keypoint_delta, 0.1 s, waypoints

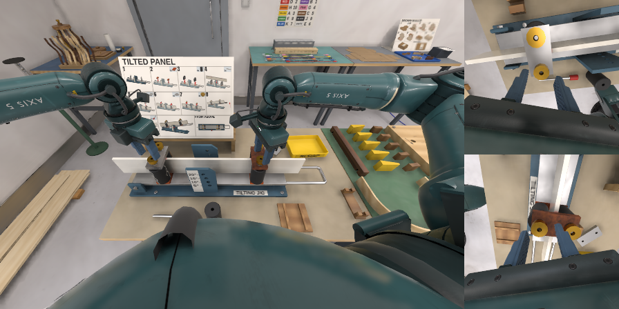R 91 352 311, -1 100 1, -34 -1 94, 45. L -250 344 307, 0 100 1, 93 0 -36, 45. Base. Head -15 49. Camera 552, 0 75 66, 100 0 0

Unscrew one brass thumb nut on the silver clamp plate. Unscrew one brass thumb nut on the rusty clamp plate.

R500512496494500498506500502 L500520500502500506498500494 B500500500 E502498
